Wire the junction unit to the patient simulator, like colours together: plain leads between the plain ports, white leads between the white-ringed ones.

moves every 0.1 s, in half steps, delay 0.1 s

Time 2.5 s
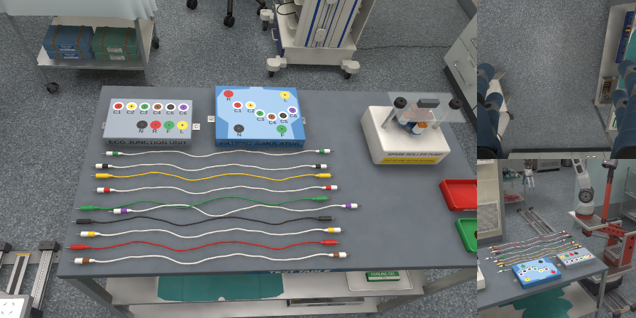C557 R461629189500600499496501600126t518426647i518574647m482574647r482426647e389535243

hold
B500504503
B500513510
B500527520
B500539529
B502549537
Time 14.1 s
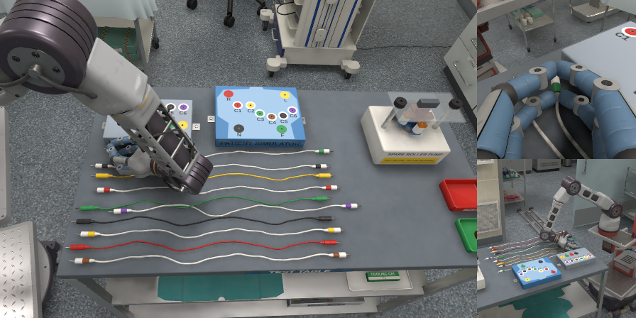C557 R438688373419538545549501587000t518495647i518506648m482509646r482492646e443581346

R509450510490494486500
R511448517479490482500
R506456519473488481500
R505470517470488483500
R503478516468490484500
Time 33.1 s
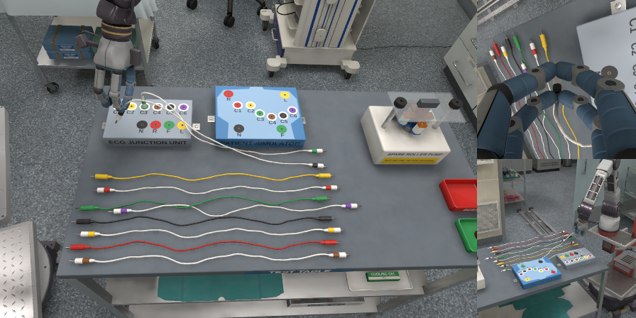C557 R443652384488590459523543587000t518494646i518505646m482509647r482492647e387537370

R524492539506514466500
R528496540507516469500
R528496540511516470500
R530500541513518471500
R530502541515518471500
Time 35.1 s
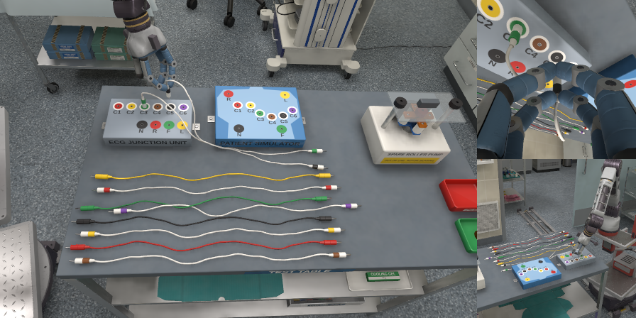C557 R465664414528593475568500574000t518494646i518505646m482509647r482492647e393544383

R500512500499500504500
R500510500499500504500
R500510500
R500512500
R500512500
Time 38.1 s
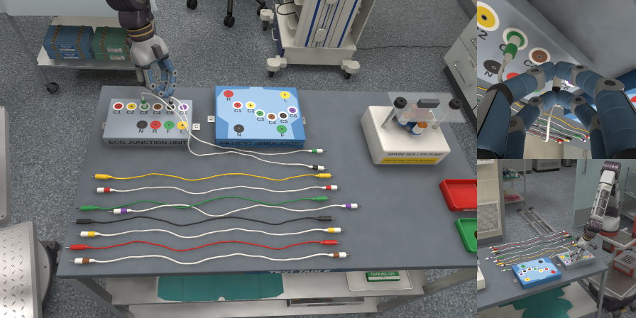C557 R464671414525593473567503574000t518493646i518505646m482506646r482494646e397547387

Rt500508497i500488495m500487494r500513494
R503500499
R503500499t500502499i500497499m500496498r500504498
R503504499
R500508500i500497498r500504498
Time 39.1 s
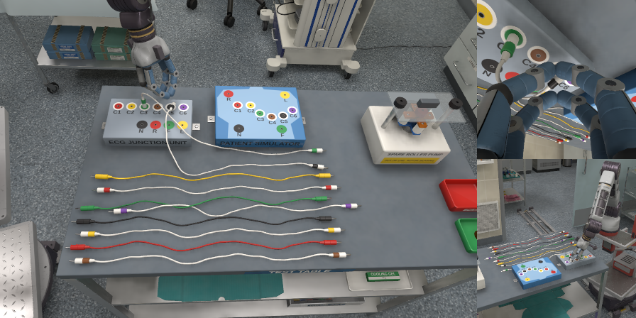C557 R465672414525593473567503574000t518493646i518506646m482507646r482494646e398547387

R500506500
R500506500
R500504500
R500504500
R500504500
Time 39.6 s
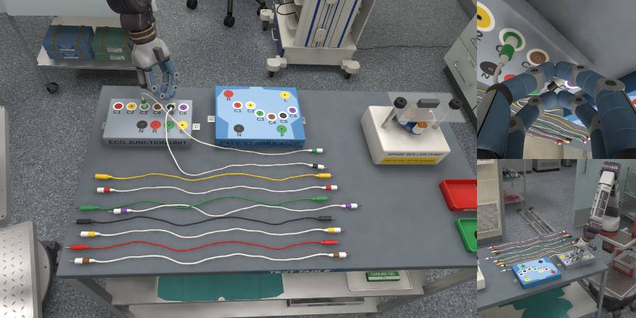C557 R465673414525593473567503574000t518493646i518506646m482507646r482494646e398548387

hold
hold
R500496500502502501500r500503498
R501478498507506498500t500501499i500498499m500498499r500502499
R503460497510510497500t500497500i500504500m500503500r500496500
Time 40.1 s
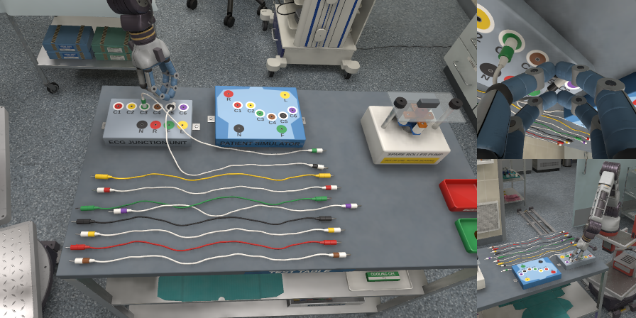C557 R465673414525593474568502573000t518493646i518506646m482507646r482494646e398548387

R503462499514518503500t500493500i500509500m500509500r500491500
R506476500518526509500t500493501i500509501m500509501r500490501
R507482498519530511500r500493501
R507484498519530513500t500498500m500503500
R507486498520528514500r500499500
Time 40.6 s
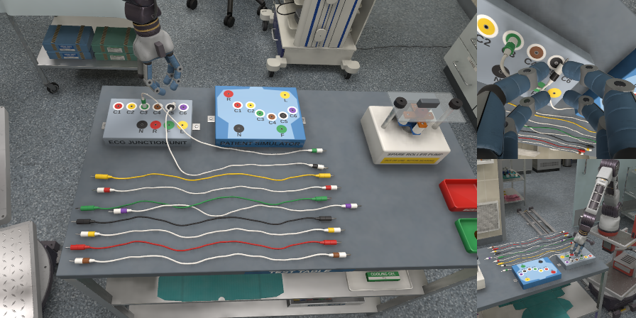C557 R466665414515598484582497557014t518485647i518515647m482516647r482484647e397545381

R508488496520528514500m500499500r500501500
R507488494520528514500
R508490495520528514500
R509490493520526514500t500501500i500499500r500501500
R508492490520526514500
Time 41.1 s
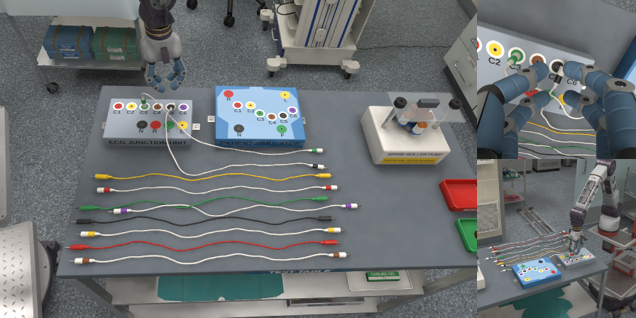C557 R468662413499600501595500532014t518485646i518515647m482515647r482485647e400544375

R508494490520528514500
R508496490520528514500
R509498488522526515500
R509498488522526515500
R509498488522526515500
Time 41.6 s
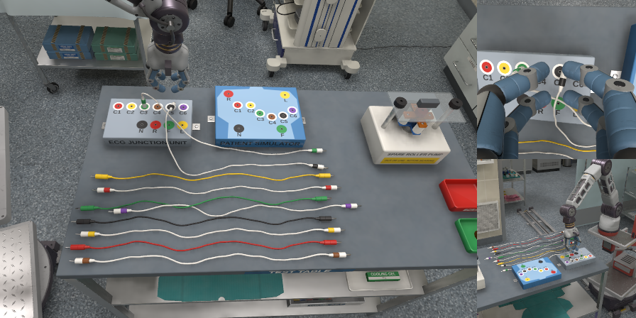C557 R470660411489597523599510508013t518486646i518514647m482515647r482485647e404545369

R507500488522526515500
R507504488522526515500
R507504488522526515500
R509504488522526515500
R509504488522526515500
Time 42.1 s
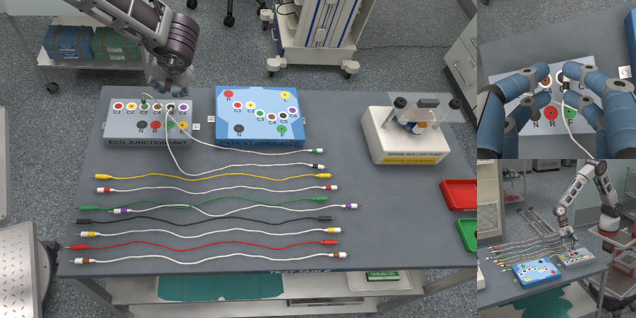C557 R472661408484588545596524487013t518486646i518514647m482515647r482485647e409546362

R506508489522526515500
R504508489522526515500
R504510489520526516500
R504510489520526516500
R504516489522526515500
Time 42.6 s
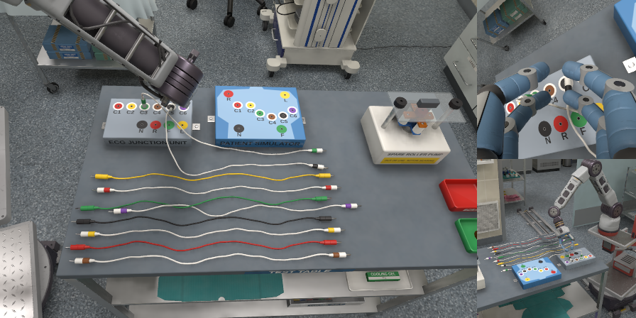C557 R473662406486574565586542471013t518486646i518514647m482515647r482485647e414549356

R506522489520524514500
R505532493512516513500
R501536496505508510500
R501524498
hold
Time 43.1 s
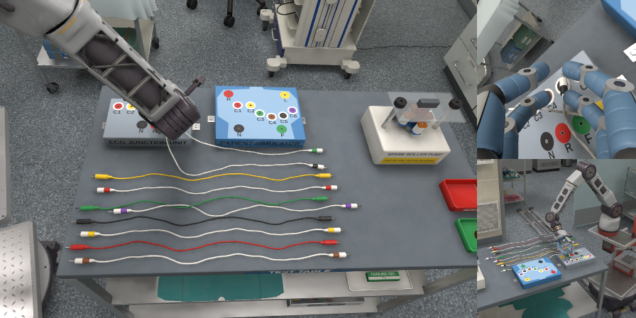C557 R474670404489564576575556464013t518486646i518514647m482515647r482485647e422555352

R500500500
hold
R500502500
R499506502500498500500
R497512503
R497514503
R497514503499498502500
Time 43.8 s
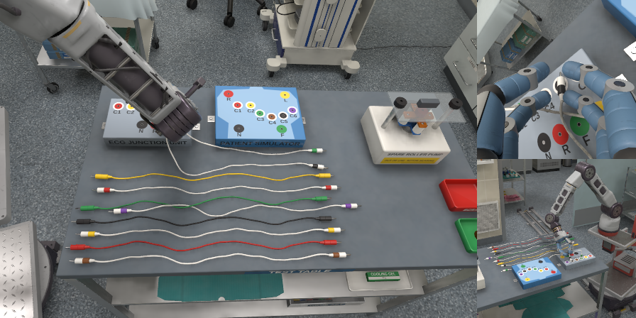C557 R474671404488564576575555465013t518486646i518514647m482515647r482485647e423556352

R497514503
R499514504500498500500
R499514502
R499514502498498499500
R497508501
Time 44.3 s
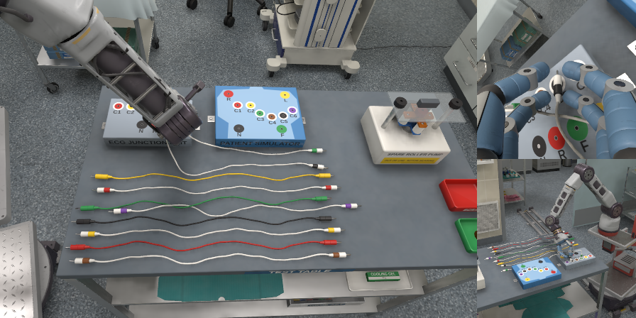C557 R473675405487564575576556466013t518486646i518514647m482515647r482485647e426558353

R499502502500500500500
R500500500
hold
hold
R500500500504500500500
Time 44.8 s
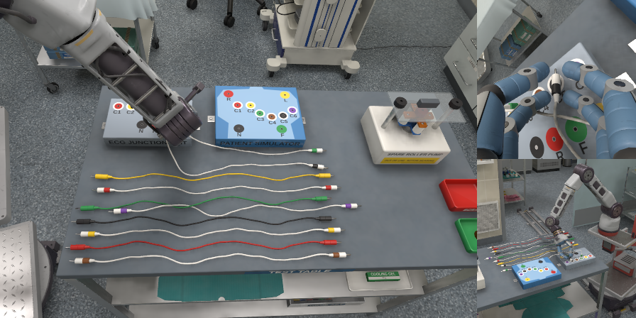C557 R473676405486565575576555466013t518486646i518514647m482515647r482485647e426559354

R498502499507502498500t500501500i500498500m500498500r500502500
R498502499505502498500t500504500i500495500m500494500r500505500
R500500500t500504500i500495500r500505500
Rt500504500i500495500m500494500r500505500
Rt500504501i500495500m500494500r500505500
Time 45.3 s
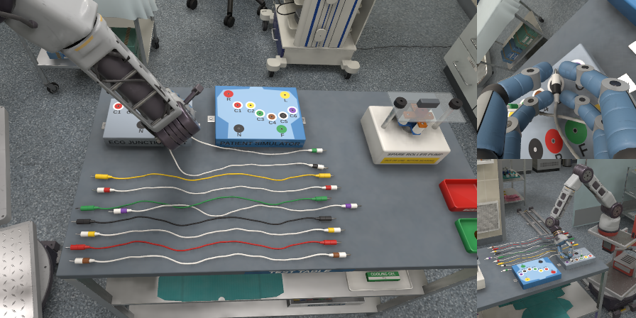C557 R473676405488562577576556467005t518489646i518510647m482511647r482489647e427559353

Rt500504500i500495499m500499499r500500499
Rt500505500i500494500r500500499
Rt500502499i500498499m500495498r500504498
Rt500504498i500495497m500491497r500509497
Rt500505497i500493496m500489496r500511497
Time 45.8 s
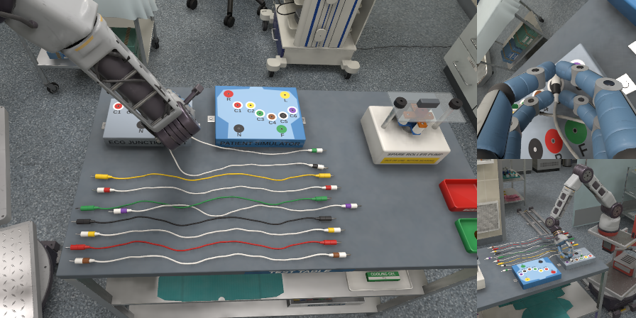C557 R473676405488562577576556467000t518493647i518506647m482509647r482489647e427560353

Rt500508496i500488494m500485494r500515494
Rt500509496i500487494m500484493r500516493
Ri500487494
R500496500m500484493
R498482499501500498500
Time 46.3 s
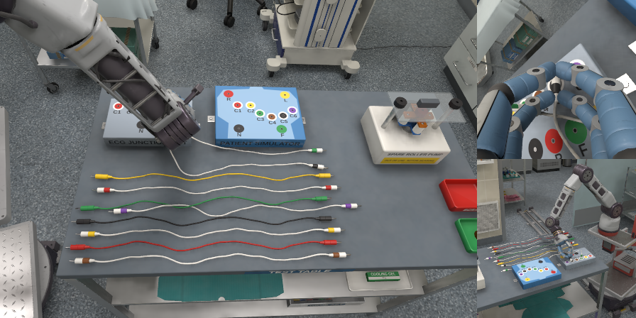C557 R473676405488562577576556467000t518494646i518505646m482508647r482491647e427560353

R497466501500498494500
R499458504493490489500
R497460508485480488500
R497470509481474489500
R497480509479472488500
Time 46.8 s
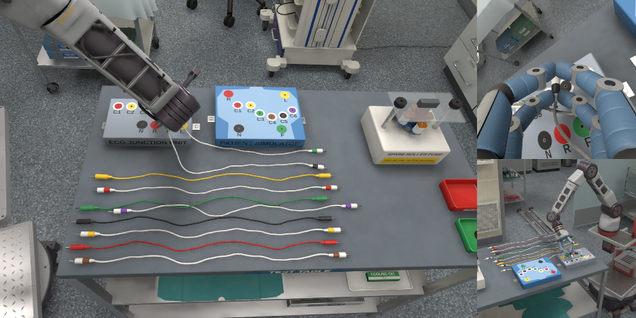C557 R472667406485568572584547472000t518494646i518505646m482508647r482491647e420554354

R497488508478474490500
R497490508476474489500
R497492508476474489500
R497490509474474488500
R497492509474474488500
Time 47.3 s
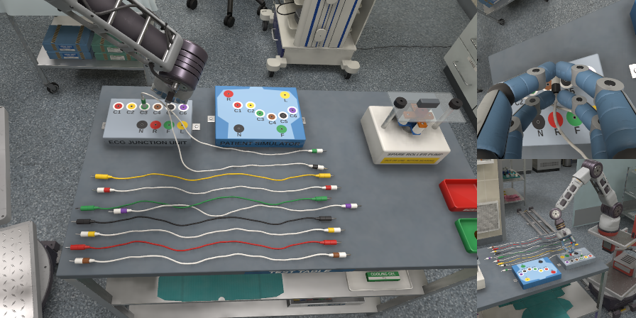C557 R471665407478584550593533486000t518494646i518505646m482508647r482491647e415550360

R495492509475476487500
R495494507475476487500
R493494508475476487500
R495494507475476487500
R493494506475476487500
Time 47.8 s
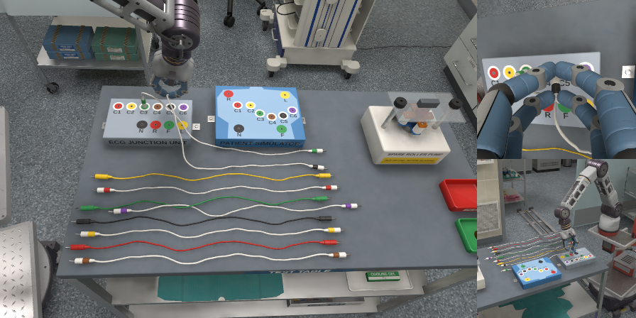C557 R470663409481595524598519502000t518494646i518505646m482508647r482491647e410548367

R493496508475476487500
R493494508473476486500
R493494506474478484500
R493496506476478485500
R493498508476476485500
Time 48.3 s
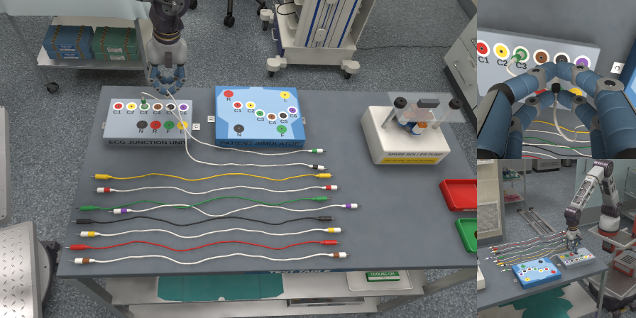C557 R469661410493600498598508521000t518494646i518505646m482508647r482491647e404546374

R493498508476476485500
R493498508477476483500
R493500508478476483500
R491500512478474485500
R492504516480474486500
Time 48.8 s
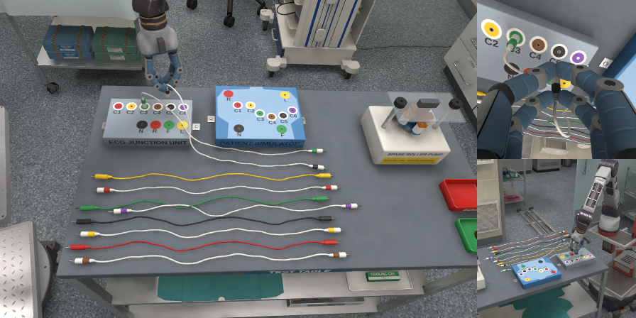C557 R467661412511597477591500542000t518494646i518505646m482508647r482491647e398545380

R492514516485482490500
R494520515491490497500
R498516510496494500500
hold
hold
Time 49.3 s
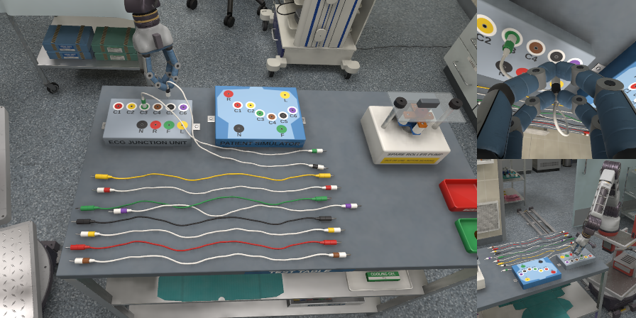C557 R466664415520593469584500554000t518494646i518505646m482508647r482491647e397547386

hold
R501504498499500497500
R501508498495500496500
R500510500495500496500
R502510501495500496500
R500510500
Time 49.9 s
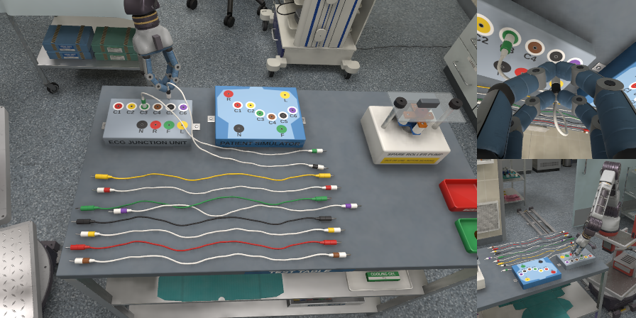C557 R466665415522592467584499554000t518494646i518505646m482508647r482491647e397548387

R500510500
R500510500
R500510500
R500510500
R500510500
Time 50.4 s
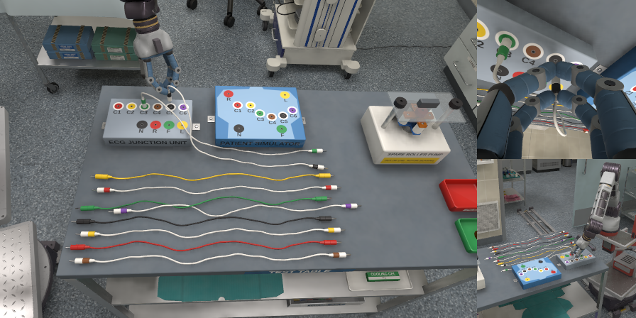C557 R466668415523591466584499554000t518494646i518505646m482508647r482491647e398549389

R500510500
R500510500
R500510500
R500510500
R500508500
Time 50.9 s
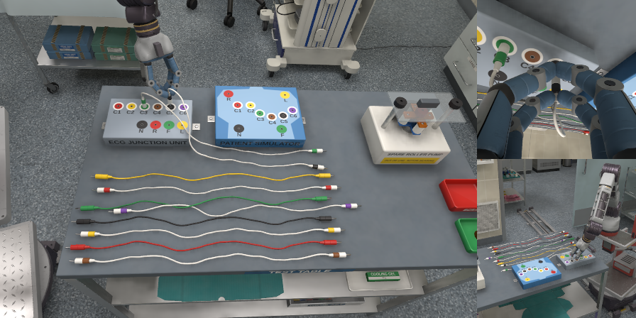C557 R467671415523591466584499554000t518494646i518505646m482508647r482491647e400550390

R500506500
hold
R500504500
R500504500
R500506500
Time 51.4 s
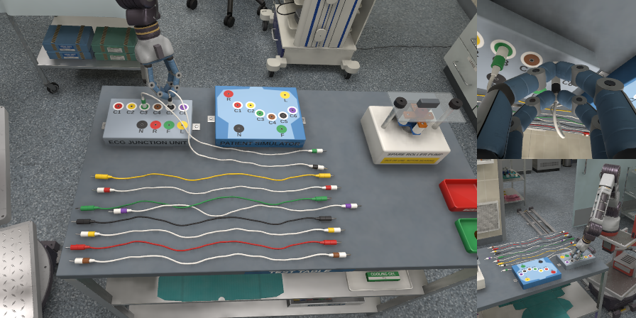C557 R467673415523591466584499554000t518494646i518505646m482508647r482491647e400551391

hold
R500506500
R500506500
R500508500
hold
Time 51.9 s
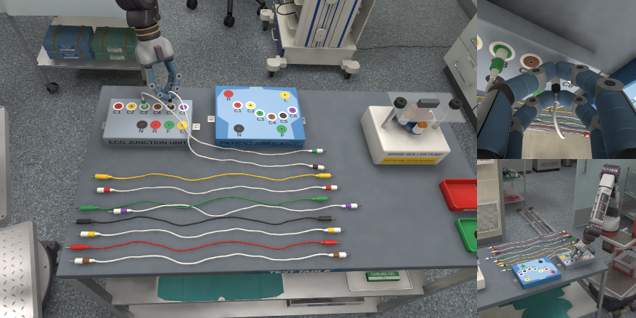C557 R467673415523591466584499554000t518494646i518505646m482508647r482491647e401551391

hold
hold
R501504498
R501508498
R500512500
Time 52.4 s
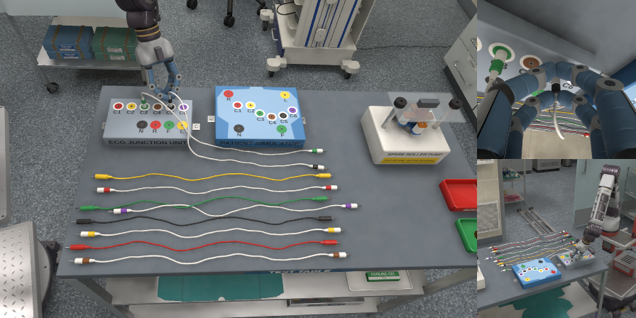C557 R467674415523591466584499554000t518494646i518505646m482508647r482491647e401551391

R500514500
R500514500
R500516500
R501518498t500508496i500488494m500485493r500514494
R501516498i500487494m500484493r500515494
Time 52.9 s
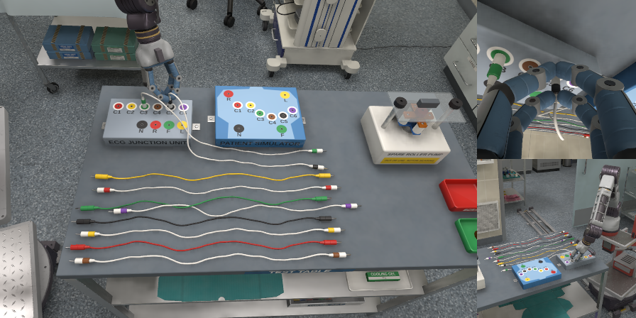C557 R467676415523591465584499554000t518494646i518505646m482508647r482491647e402552392

R501520498t500505498i500492497m500489496r500511497
R499522497m500490496
R499524497
Rr500511496
R502502501500500500500i500492496
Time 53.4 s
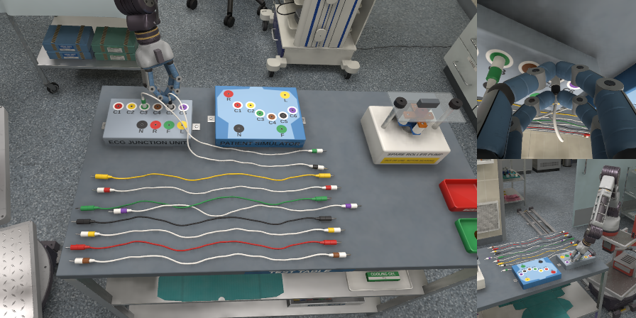C557 R466676415524591465584499554000t518494646i518506646m482508646r482490646e402553393

R501502498501500503500t500503499i500495498m500493498r500507498
R501504498
hold
hold
hold
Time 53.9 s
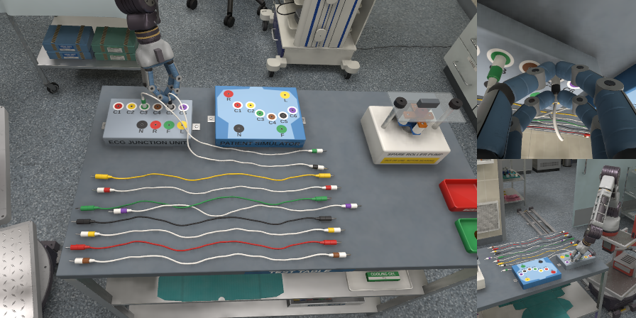C557 R466676415523591465584499554000t518493647i518506647m482508647r482490647e402553392

R500500500500500500500
hold
hold
Ri500496498
Rt500503499
R500500500t500503498
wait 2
Rt500502499
hold
Rt500499499i500501499m500497498r500504498
Rt500494500i500507500m500503499r500499499
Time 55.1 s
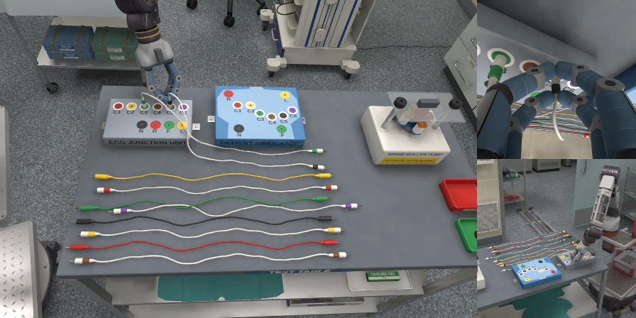C557 R466676415523591465584499554000t518493646i518506646m482508647r482490647e401552392

Rt500492501i500509501m500506500r500496500
Rt500494501i500508501m500506500r500496500
Rt500497500r500496500
R499492502503500499500m500502500r500498500
R495468509508498496500t500501500i500500499
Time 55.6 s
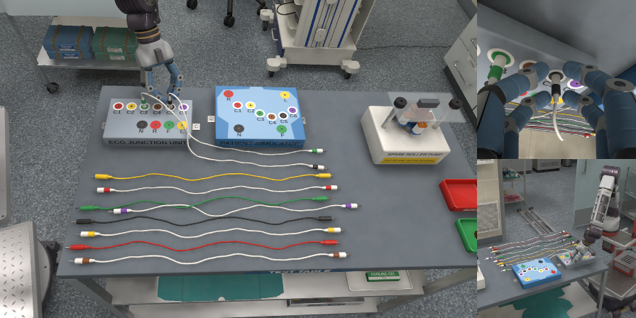C557 R466676415523591465584499554014t518485647i518515647m482515647r482485646e401552392

R493444514514500492500t500501500i500499500
R499432515521506489500
R509434510528512489500
R521444501530518488500
R529458496529520490500
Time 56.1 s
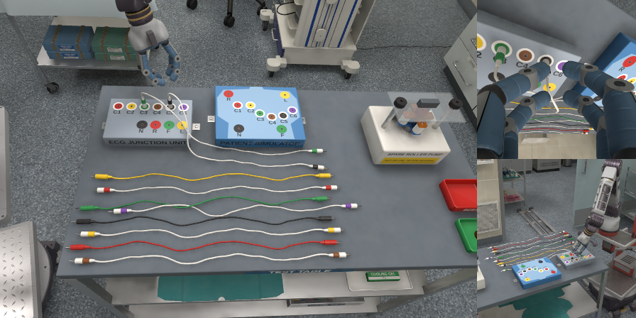C557 R467660419530594481586482547013t518486647i518514647m482515647r482485646e393544384

R536468490527522491500
R540476483527524491500
R544482480526526493500
R547488477524526492500
R550492476524526492500
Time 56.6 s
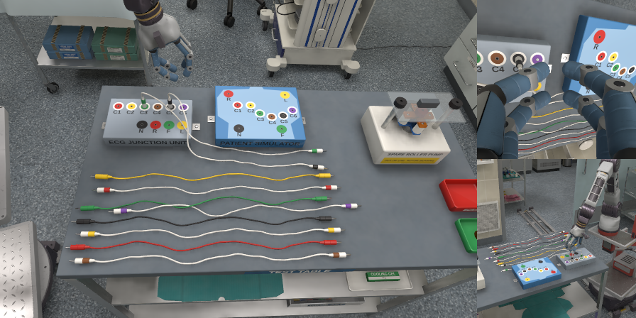C557 R478653415535594497592466520013t518486647i518514647m482515647r482485646e391540374

R550492476524526492500
R550494474524526492500
R550496474525526490500
R551498472525528490500
R551500472524528492500
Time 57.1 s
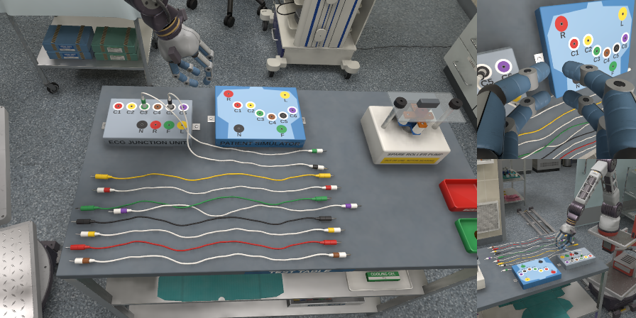C557 R492651409543590510590458488013t518486647i518514647m482515647r482485646e395540369

R554500471522526491500
R554500469523526489500
R552500468523528489500
R552502468521528489500
R552502468521528489500
